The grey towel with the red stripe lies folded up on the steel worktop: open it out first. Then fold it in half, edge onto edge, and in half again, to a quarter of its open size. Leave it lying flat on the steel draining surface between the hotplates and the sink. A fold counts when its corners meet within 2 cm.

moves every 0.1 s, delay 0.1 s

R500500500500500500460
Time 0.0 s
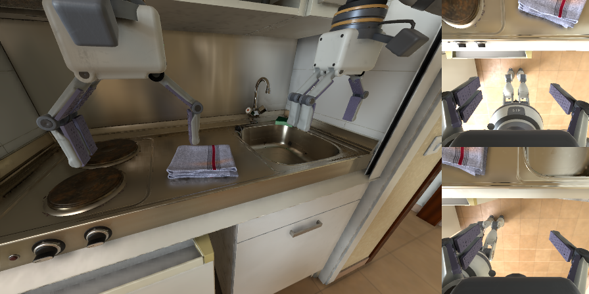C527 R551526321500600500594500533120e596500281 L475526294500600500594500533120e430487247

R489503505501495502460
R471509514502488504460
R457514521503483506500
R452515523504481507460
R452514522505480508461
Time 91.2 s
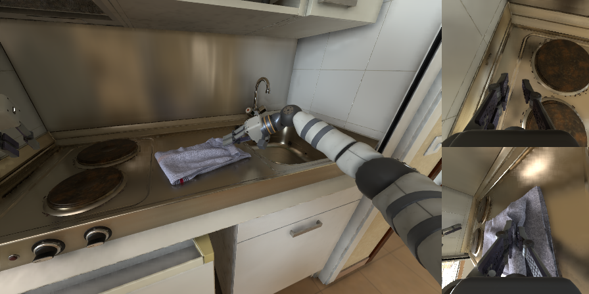C527 R507565382417550525556577531008e579550306 L371546338466582547582501557027e397515246

hold
hold
hold
R501498500
hold
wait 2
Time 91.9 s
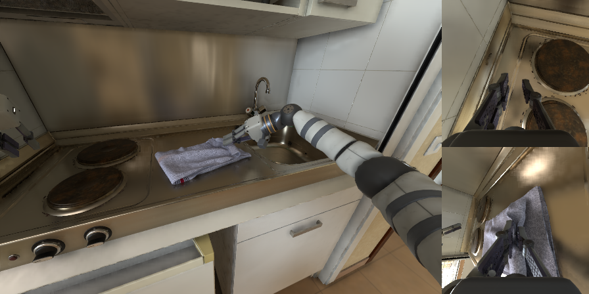C527 R508564382417551524556577531008e579549306 L371546338466582547582501557027e397515246

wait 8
R500499499
R501497499500500500520
hold
hold
hold
hold
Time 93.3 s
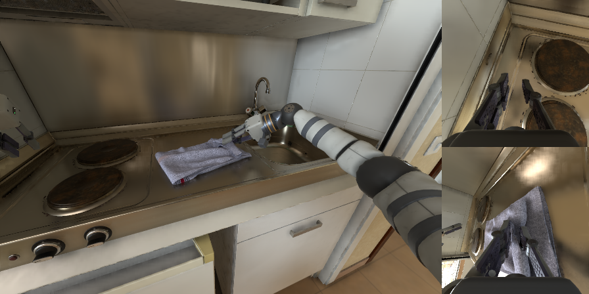C527 R508563382417551524556577531027e579549306 L371546338466582547582501557027e397515246

hold
R501500500
R506498504501501498500
R512495509503501494500
R513490510505499489500
R509485508507497484522
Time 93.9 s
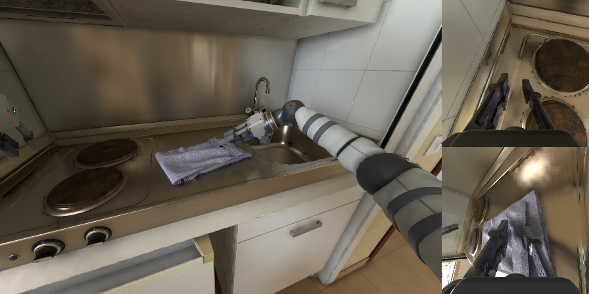C527 R511562384420554526560573532028e579547307 L371546338466582547582501557027e397515246

R502480504508496478500
R495478501509495473500
R487482497508494471500
R480489494508494470500
R474494493507495470500e454475501
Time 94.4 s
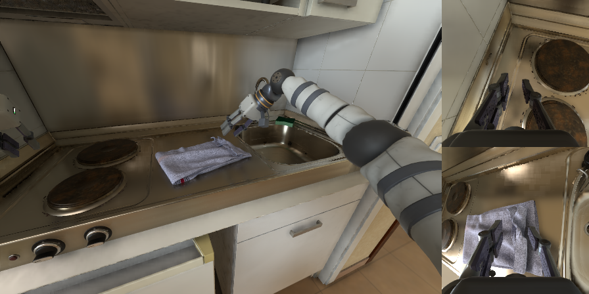C527 R509554385444578529579539546050e568532309 L371546338466582547582501557027e397515246

R473496492507495472500
R481497494504497481500
R492500498502499491500
hold
hold
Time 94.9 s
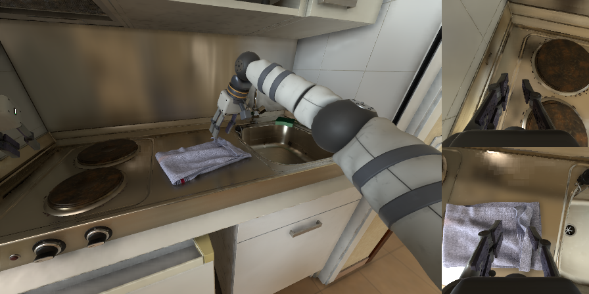C527 R501553383471590533585509553050e551524309 L371547339466582547582501557027e398516246

hold
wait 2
R500501500
hold
R500501500
hold
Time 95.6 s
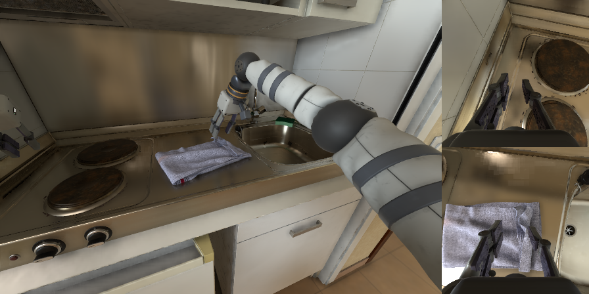C527 R501553383470590533585509553050e551524309 L371547339466582547582501557027e397516246

hold
R502511504503500494520
R505521508505499488500
R507527510505499489500
R508524509503500494500
R512518508
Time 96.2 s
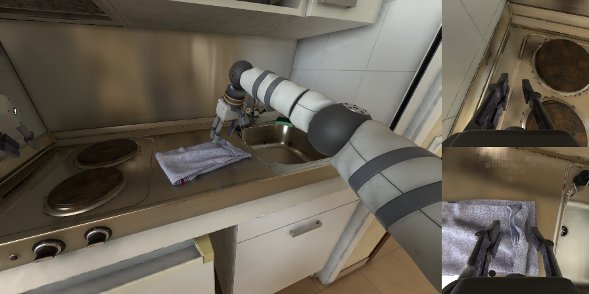C527 R502559385480591537584497554067e550526310 L371547339466582547582501557027e398516246

R514511509501500500500
R517506511
R519503512501500501500
R520501512
R520501512501500501500
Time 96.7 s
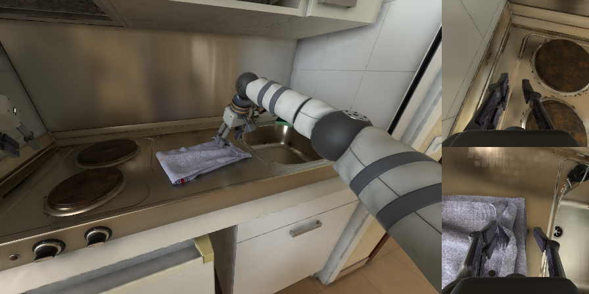C527 R509565390481590539584495553070e553528310 L371547339466582547582501557027e397516246

R519501512502501501500
R519501512
R520500512502501500500
R518497511502501501500
R509482505502501503500
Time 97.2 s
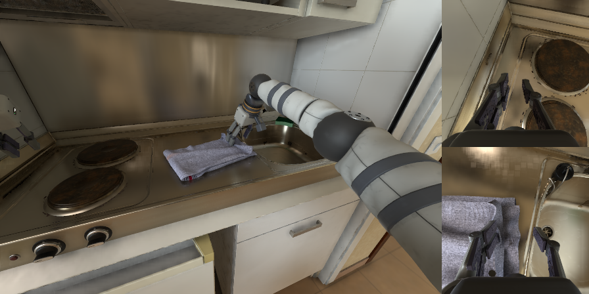C527 R519566396480589541585495553070e553529310 L371547339466582547582501557027e397516246

R498466496502500504500e502488499
R481461485500499503500e498485498
R471470478497499502500
R476485483
R489493492498499500500
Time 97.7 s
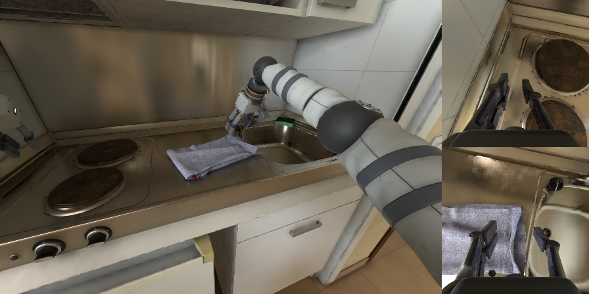C527 R516553392475588541585499553070e553524309 L371547339466582547582501557027e397516247

hold
hold
R500501500
hold
hold
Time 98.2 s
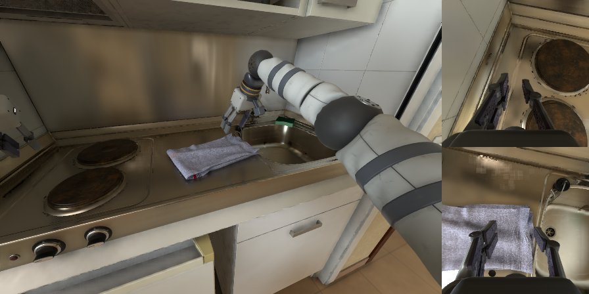C527 R513551390475588539584500554070e552522309 L371547338466582547582501557027e398516246

R481504489499500501520
R462508478497500501500
R449512471496500501500
R449513471495499501500e485506501
R452519472495499500500e483510501
